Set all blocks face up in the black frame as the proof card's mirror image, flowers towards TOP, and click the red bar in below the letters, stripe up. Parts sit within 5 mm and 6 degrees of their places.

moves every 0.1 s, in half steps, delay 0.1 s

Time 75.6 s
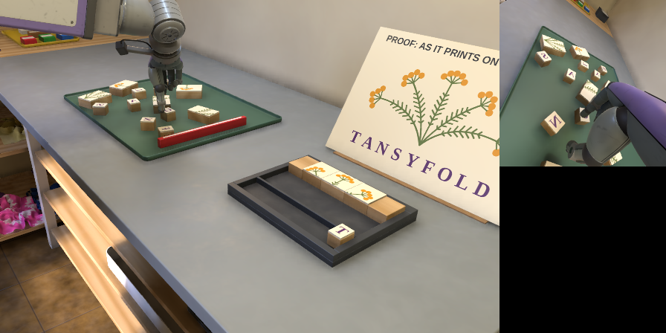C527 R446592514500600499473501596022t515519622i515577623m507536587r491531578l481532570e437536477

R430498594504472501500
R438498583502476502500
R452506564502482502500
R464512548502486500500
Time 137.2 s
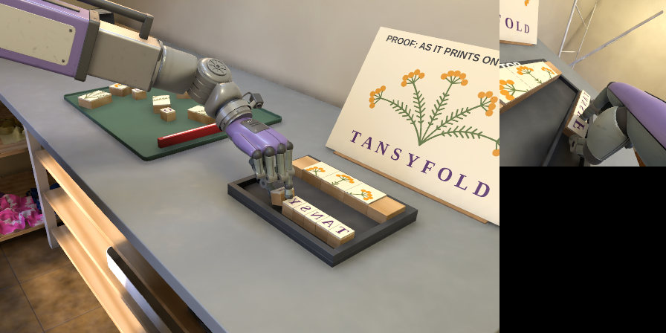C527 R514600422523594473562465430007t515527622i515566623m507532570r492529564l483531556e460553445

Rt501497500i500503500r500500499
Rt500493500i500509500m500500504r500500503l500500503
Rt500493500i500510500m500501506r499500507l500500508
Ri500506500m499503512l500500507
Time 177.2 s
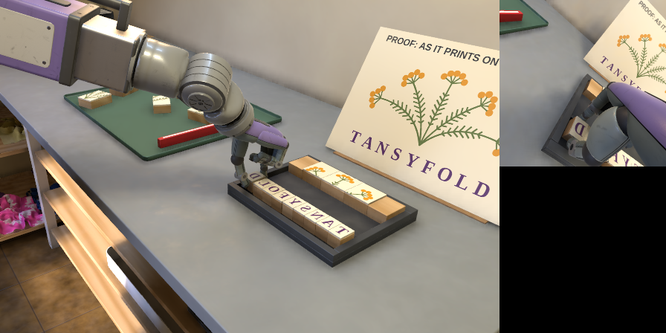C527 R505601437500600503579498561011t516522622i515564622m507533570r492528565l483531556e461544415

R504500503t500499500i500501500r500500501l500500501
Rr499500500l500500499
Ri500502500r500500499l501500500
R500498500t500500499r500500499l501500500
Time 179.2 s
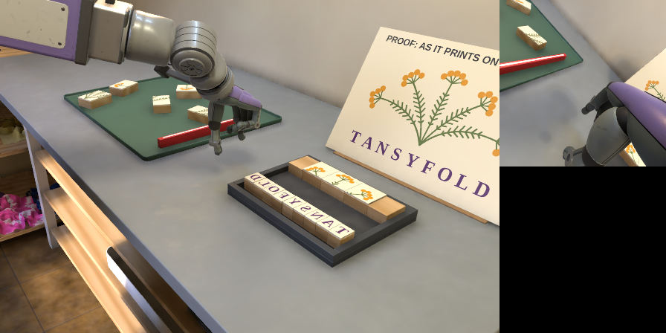C527 R489592462500600502552498586034t515511622i515584623m507536586r491531578l482532570e453537433

R424500611502452500500
R427500610502452502500
R427500610502452502500
R427498608502454500500
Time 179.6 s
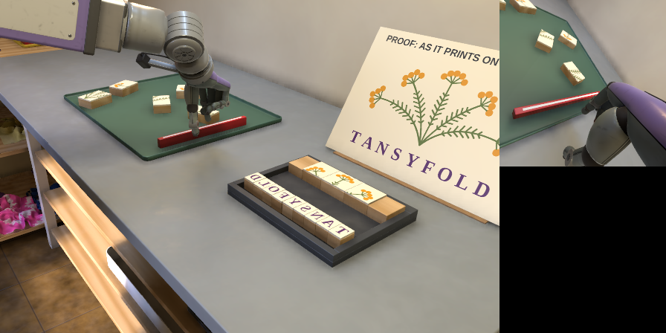C527 R473593485499600501519499598034t515511622i515584623m507536586r491531578l482532570e448537450

R425498607502454500500
R425498609502452500500
R427500610502452500500
R424500611502452500500
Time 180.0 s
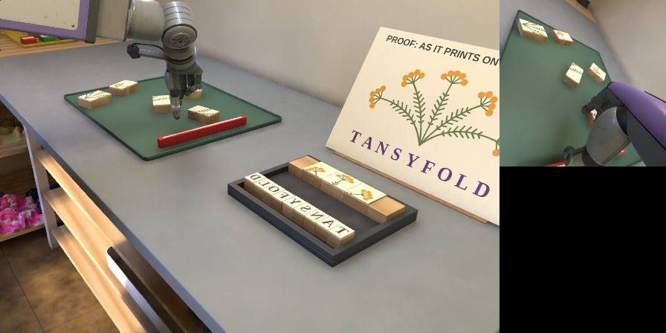C527 R458592508499600501486499599034t515511622i515584623m507536586r491531578l482532570e444537470

R424498611500452500500
R425498609500452500500
R427498610502454502500
R427498608502454502500
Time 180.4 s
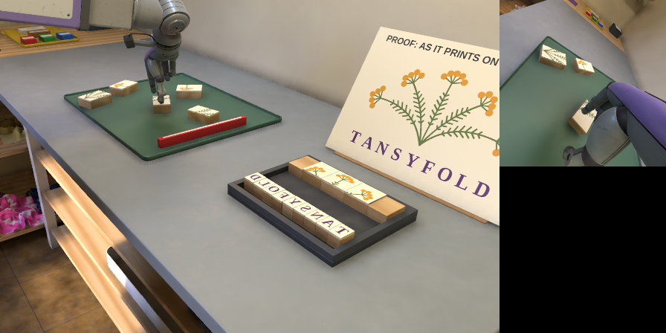C527 R442592531500600499453501588034t515511622i515584623m507536586r491531578l482532570e440537494

R427498608502454500500
R427498610502454500500
R427498608502454500500
R435500597502458502500
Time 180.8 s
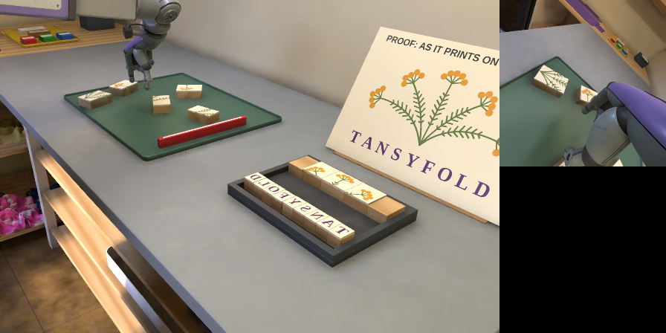C527 R427592554500600499427501568034t515511622i515584623m507536586r491531578l482532570e434537521

R444502583502464502500
R457510563502474500500
R468518545502480500500
R480518527502488500500
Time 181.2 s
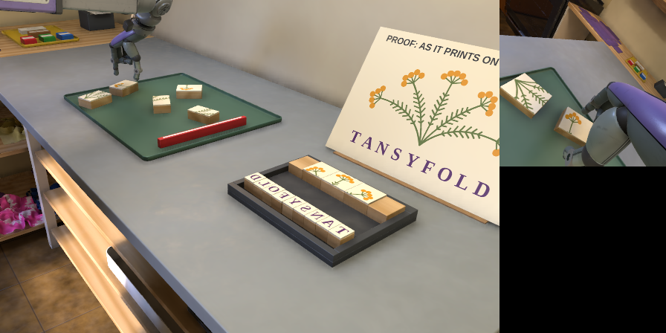C527 R416594570500600500413501549034t515511622i515584623m507536586r491531578l482532570e429539539

R489512514502494500500
R495506505
hold
hold
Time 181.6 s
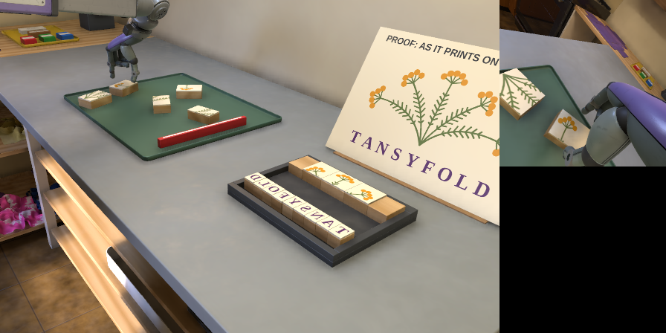C527 R414597573500600500411500545034t515511622i515584623m507536586r491531578l482532570e428541542

hold
hold
R500496498
R503496496
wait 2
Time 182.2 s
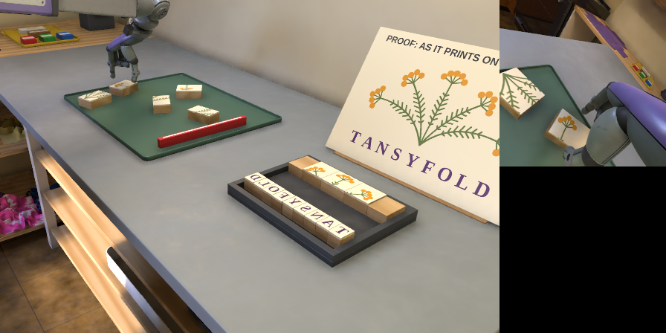C527 R414597573500600500411500545034t515511622i515584623m507536586r491531578l482532570e428541541

hold
R498506498500498500500
R496514497
R498520498
R498522498t500503500i500499500
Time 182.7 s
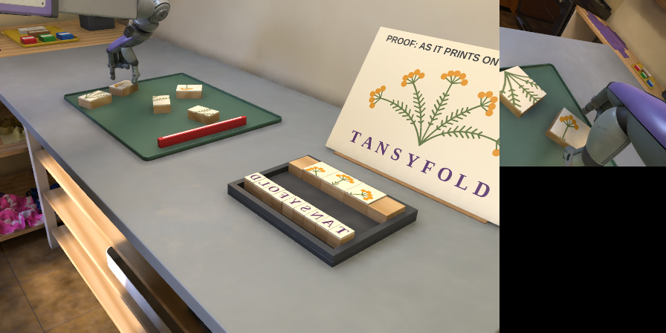C527 R414599573500600500410500544034t515511622i515584623m507536586r491531578l482532570e428544542

R500518498t500506500i500496500
R500512498t500509500i500492500
R500504498500500500500t500510500i500490500
Rt500500499i500497500l501500500
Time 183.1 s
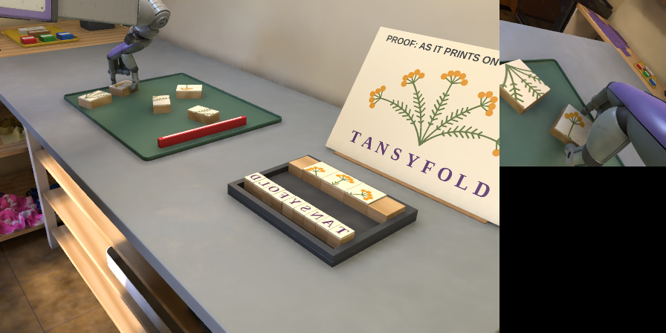C527 R414603573500600500410500544025t515517622i515579623m507536586r491531578l482532570e428547542

Rt500504499i500494500m500499497r500499496l501499498
Rt501508498i501490500m500498496l502499496
Rt501509498m500498496r500499496
Rt501514497i501486498m500498496r500499496l502500496
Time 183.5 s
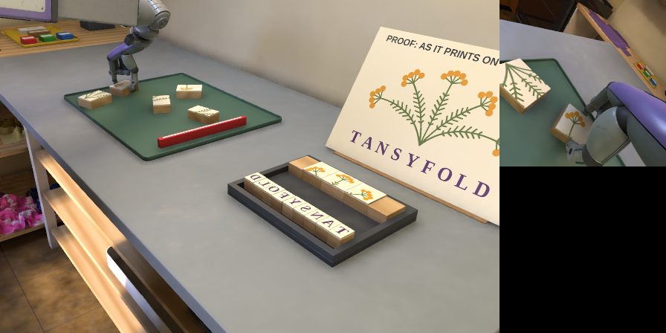C527 R414603573500600500410500544022t515518622i515576623m507534583r491530575l483531567e428546542

Rt501517497i501483498m500498496r500499496l501499496
R500496498t501516497i501485498m500499496r500499496l501499496
R500490498m500499496r500499496l501499496
R500480498i502485498m500499496r500499496l501500496
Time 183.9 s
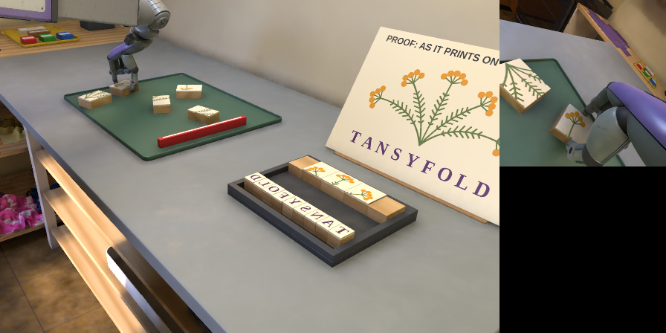C527 R414602573500600500410500544020t515518622i515575623m507533578r491529571l483530562e428546542

R501470496m500499496r500499496
R504464493500502500500m500499496r500499496l500500498
R509460486500508500500t500516497m500500496r500500496l500500498
R524462472500518500500
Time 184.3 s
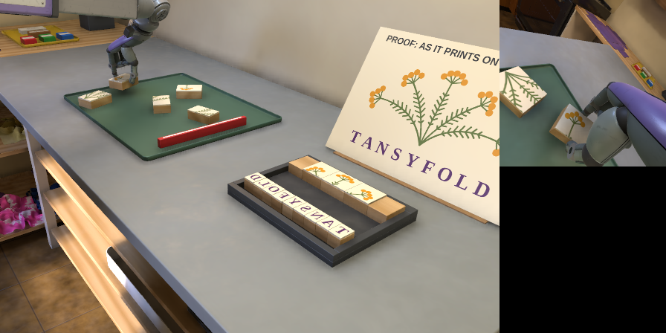C527 R415596572500600500411500546020t515518622i515575623m507532573r492528567l483530558e429540540

R540468455500528500500m500500497r500500497l500501499
R558474436500540502500
R571476421500550500500t502516497m500501498r500500497
R582484408500558500500
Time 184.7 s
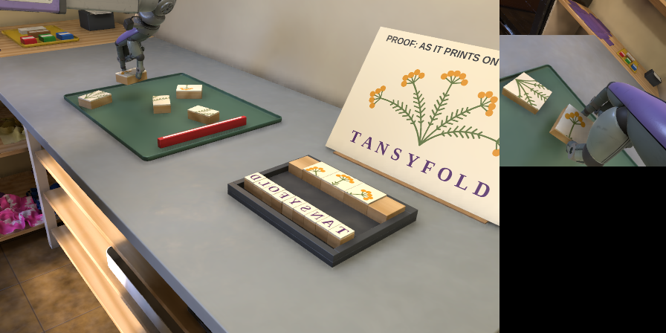C527 R426590560500600500427500568020t515519622i515575623m507532570r492528565l483531556e435535523

R587492403500562500500
R587498401500562500500
R588498399498564498500
R583498401498564498500
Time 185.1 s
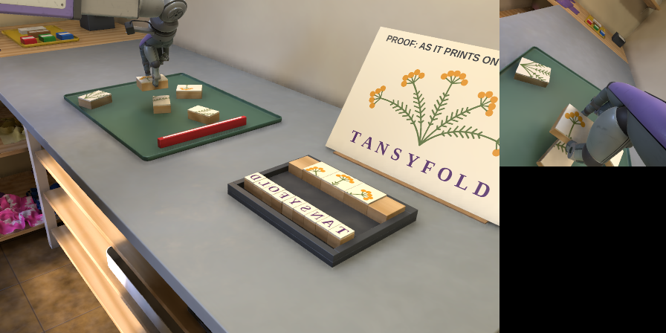C527 R444589540499600500464499593020t515519622i515575623m507533570r492528565l483531556e440534497

R583500401498562498500
R586500399498562498500
R583498401498562498500
R584498399498564498500
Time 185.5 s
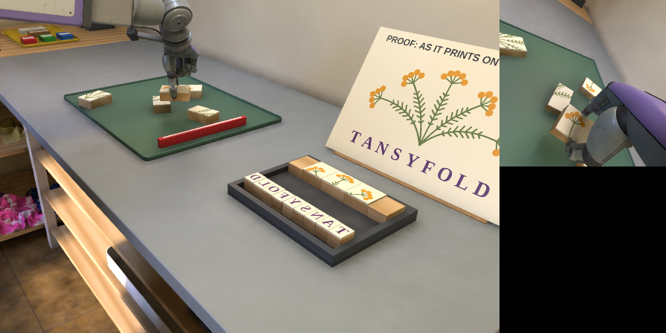C527 R461589519499600500509500600020t515519622i515575623m507533570r492528565l483531556e443534477

R582500398498564498500
R582500398498564498500
R582498398498562498500
R582498400498562500500
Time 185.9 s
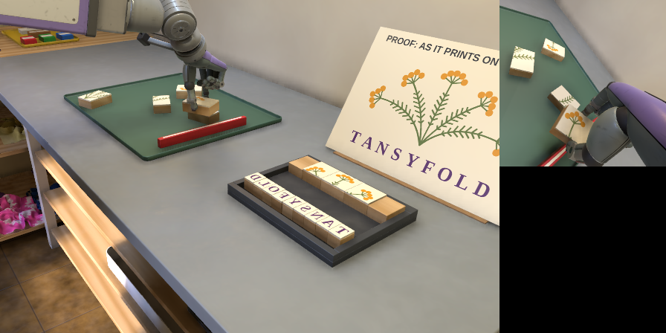C527 R478589499499600501552500586020t515519622i515575623m507533570r492528565l483531556e446534461

R582500396498564500500
R580500398498564498500
R578500399496562497500
R578500397496564497500
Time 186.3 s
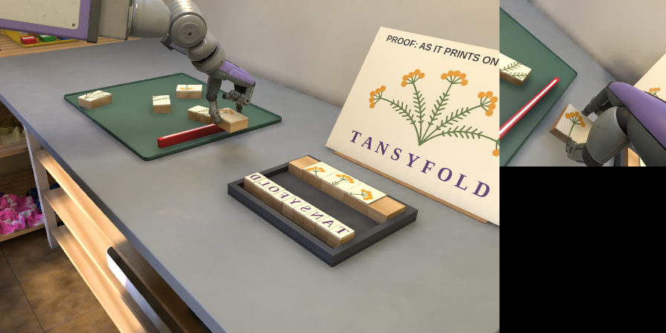C527 R495589478499600501584500554020t515519622i515575623m507533570r492528565l483531556e451534450

R578500397496564499500
R576498397498562500500
R578498396498564498500
R576498395496564497500
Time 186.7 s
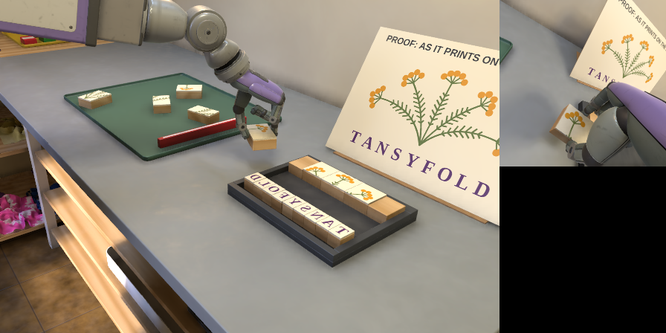C527 R511589456499600502599501512020t515519622i515575623m507533570r492528565l483531556e460534442

R576498397496564499500
R576500395496564499500
R575500393496564499500
R573500394496564499500
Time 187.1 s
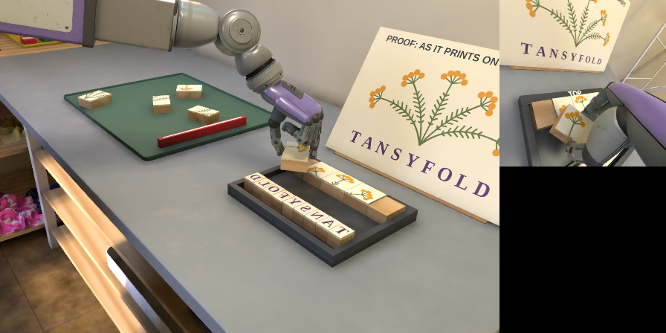C527 R526589434499600501594501467020t515519622i515575623m507533570r492528565l483531556e475534435

R572498396496562499500
R566498405496556499500
R558498416498550500500
R544504435498540500500
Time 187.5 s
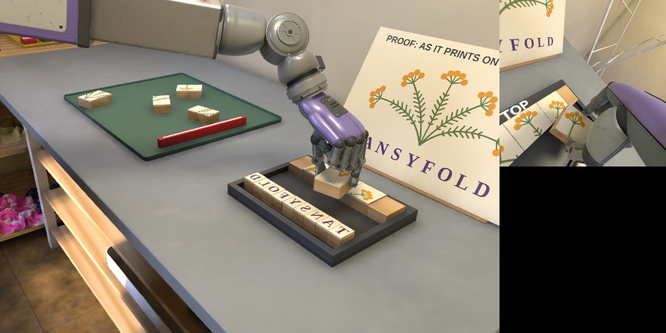C527 R540590415499600501573501432020t515519622i515575623m507533570r492528565l483531556e492535428

R532508453498528500500
R520512469498518500500
R510512482498510500500
R504506493498506500500
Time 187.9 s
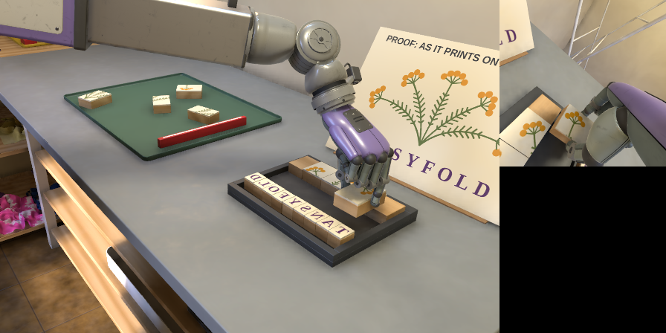C527 R545592407500600501562501422020t515519622i515575623m507533570r492528565l483531556e500537425

R500500498
hold
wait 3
R496498501
hold
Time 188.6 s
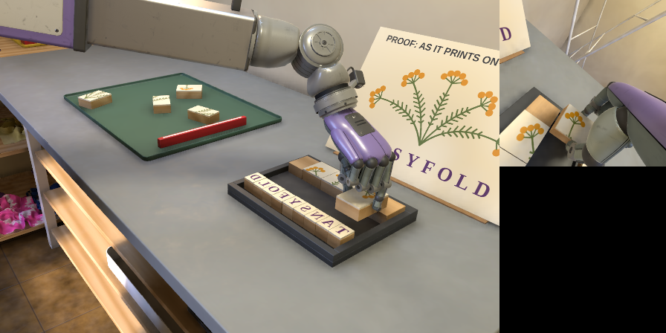C527 R545592407500600500561500421020t515519622i515575623m507533570r492528565l483531556e500538425

hold
hold
R498502500
R498506498
R496508497500498500500
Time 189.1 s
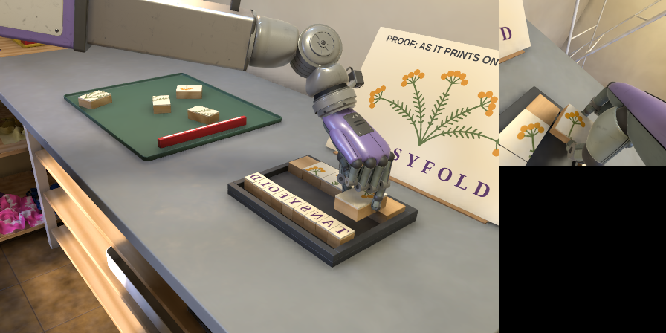C527 R545593407500600500561500421020t515519622i515575623m507533570r492528565l483531556e500538425

R496508497
R496510497
R498510498
R500510498
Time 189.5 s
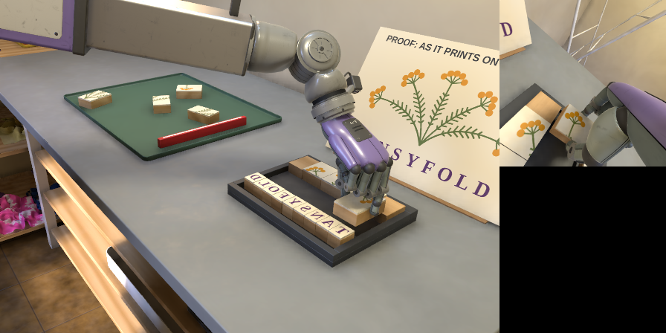C527 R544595407500600500562500422020t515519622i515575623m507533570r492528565l483531556e500540424

R500510500
R502508500
R504504503
R504504503
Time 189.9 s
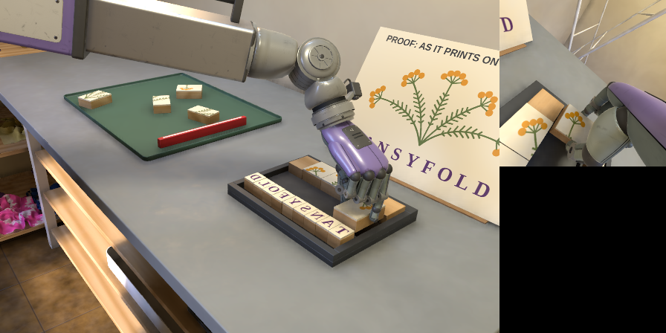C527 R545598407500600500562500422020t515519622i515575623m507533570r492528565l483531556e500542424

R502506500
R500508500
R500510498
R500508498
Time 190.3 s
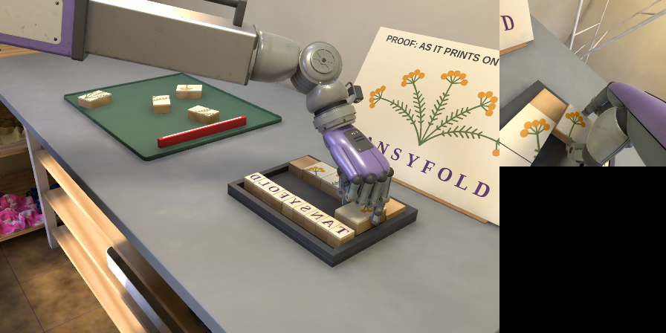C527 R545599407500600500562500422020t515519622i515575623m507533570r492528565l483531556e501544424

R501506496t501514497i502486498
R501502496t500506499i500494500r500500499
R501500496t500499500i500501500r500500499
Rr499500500
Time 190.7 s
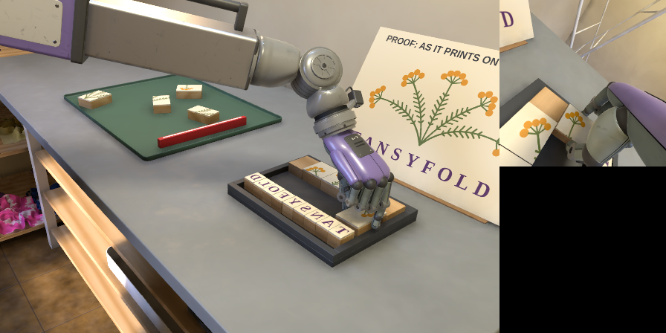C527 R546601406500600500562500422021t515518622i515576623m507533570r492528565l483531556e501545424

Ri500501500r499500500
Rt500500499i500501500r500500499
Rt500499500i500502500r500500499
Rt500495500i500506500m500500503r500500502l500500502
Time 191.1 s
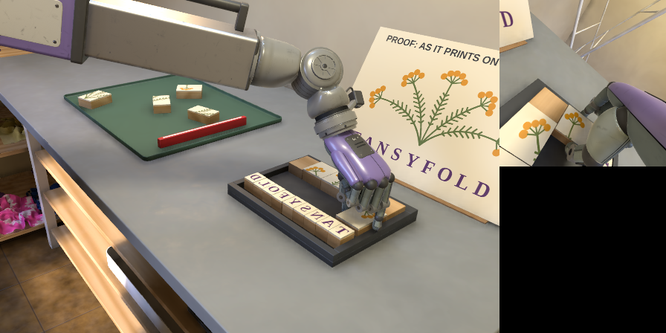C527 R546601406500600500562500422024t515516622i515577623m507533570r491528565l483531556e501545424

Rt500492500i500508500m500502506r500500505l500499505
Rt500494500i500506500m500502508r500502509l500500510
R500492500t500499500i500502500m499502511l500499508
R498484500r500501504l500501508
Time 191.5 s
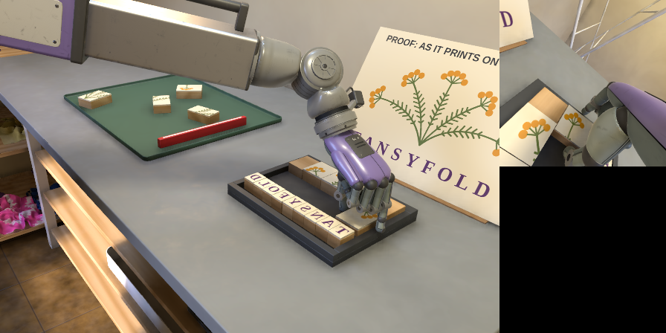C527 R546601406500600500562500422035t515509622i515584623m507534576r492529572l483531563e501544424

R495476503m500501504r500501503
R490470510500498498500m500501503r500501503l500502504
R478468526500494498500m500501503l500501502
R464472546500488500500m500501503l500501502
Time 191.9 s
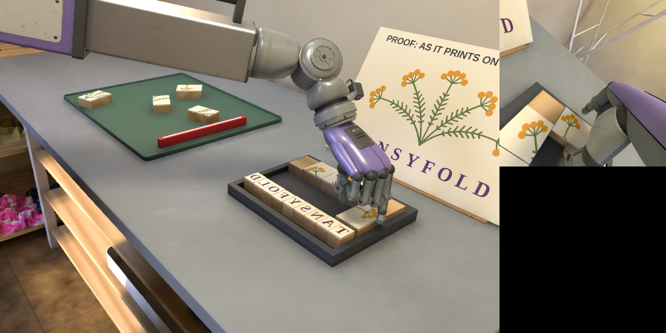C527 R545596407500600500563500422034t515511622i515584623m506535583r492531577l482532569e498540426

R450482567500484500500m500501503l500501502
R439492581500480500500
R428498592502478500500
R425498597502478500500
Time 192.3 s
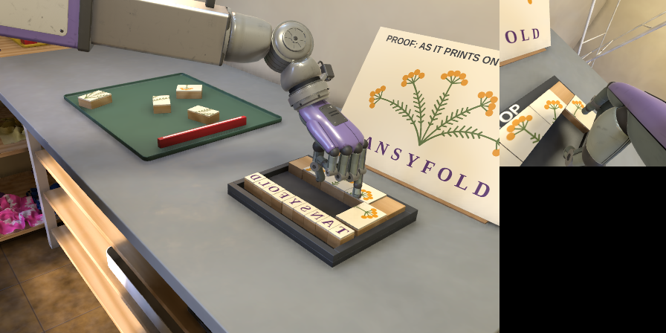C527 R534593422501600500572499431034t515511622i515584623m506536587r492531578l482532570e484538436

R423498599500478502500
R425498599500476502500
R425500599502476500500
R424500601502476500500
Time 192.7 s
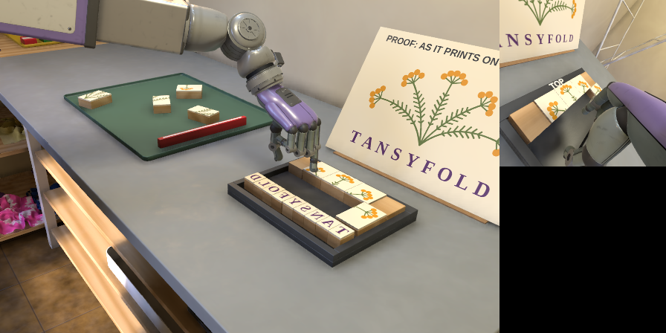C527 R518593443500600499582499443034t515511622i515584623m506536587r492531578l482532570e467537450

R424500601502476502500
R422498601502476502500
R425498599502476500500
R424500601502476500500
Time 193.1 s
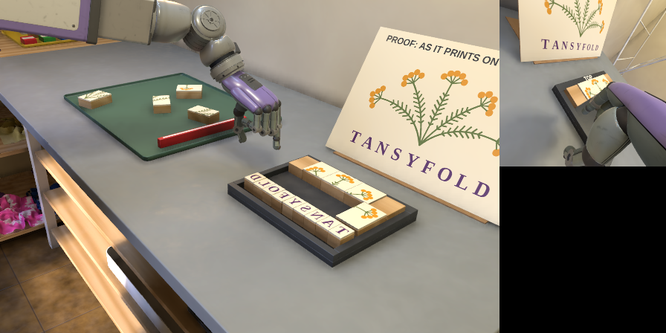C527 R502592464500600499591499458034t515511622i515584623m506536587r492531578l482532570e451537463

R425500599502476502500
R425500599502476502500
R424498601502476500500
R427498599502476500500
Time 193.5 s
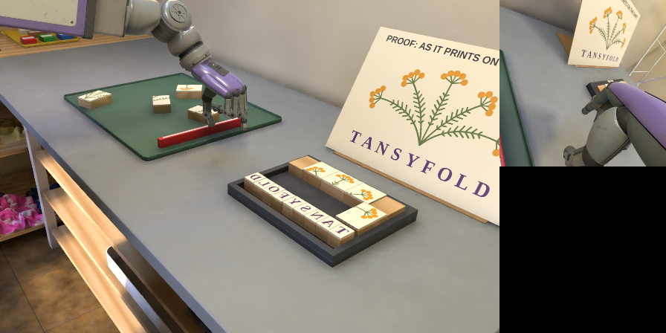C527 R486593484500600499597499474034t515511622i515584623m506536587r492531578l482532570e437537475

R424498601502476502500
R425500599502476502500
R424500601502476502500
R427498599502476500500
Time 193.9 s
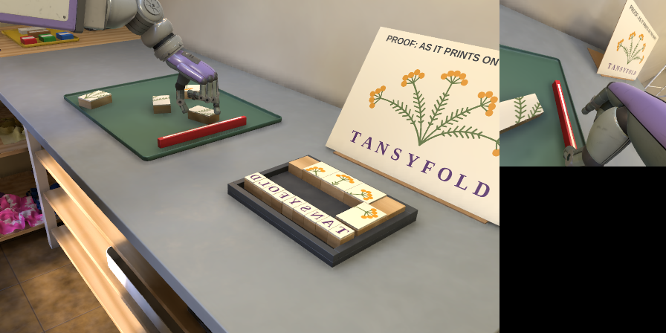C527 R471593505500600499600499491034t515511622i515584623m506536587r492531578l482532570e424537488

R426498601502476500500
R427498599502476502500
R430498594502478502500
R439498581502480500500
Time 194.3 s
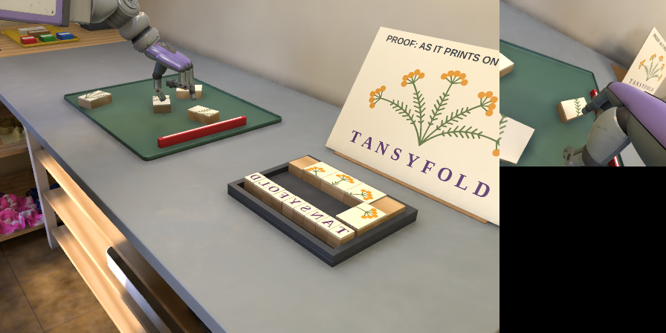C527 R455593526500600499600500508034t515511622i515584623m506536587r492531578l482532570e413537501

R452504568502484500500
R465512550502488502500
R477514532502492502500
R486514518
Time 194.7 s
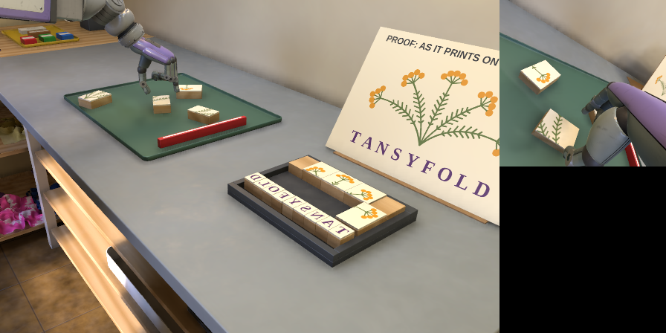C527 R446594539500600499598500518034t515511622i515584623m506536587r492531578l482532570e407538509

R493508507502498500500
hold
hold
hold
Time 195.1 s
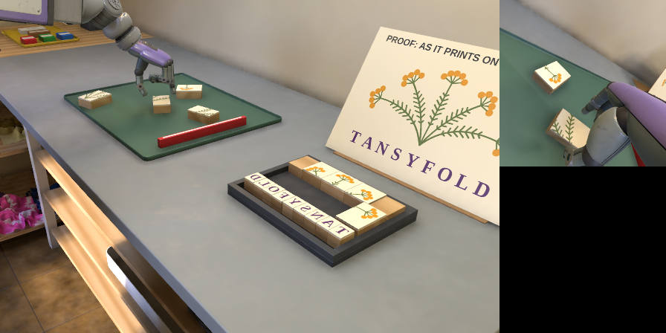C527 R444596541500600500598500520034t515511622i515584623m506536587r492531578l482532570e407539510

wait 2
R503500496
hold
R502498498
hold
R500498498
R500502498
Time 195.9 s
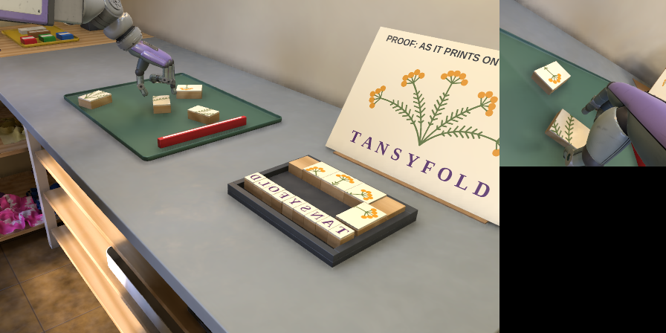C527 R445596541500600500598500520034t515511622i515584623m506536587r492531578l482532570e407540510

R504512499
R506520501
R504524501
R500522498t500502500i500499500
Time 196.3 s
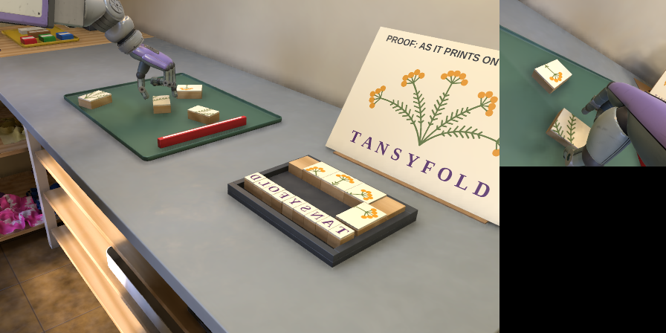C527 R445599541500600500598500519034t515511622i515584623m506536587r492531578l482532570e408543511

R500518498t500505500i500495500
R500512498t500509500i500492500
Rt500510500i500490500
Ri500495500
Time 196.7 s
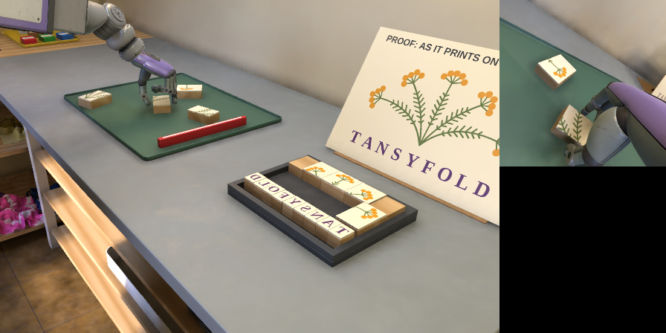C527 R445603541500600500598500520025t515517622i515578623m506536587r492531578l482532570e408545511

Rt500505500i500495500
Rt500496499
Rt501501498i501491499m500499497r500499497l501499498
Rt501506497i501487498m500498496r500499496l501499496
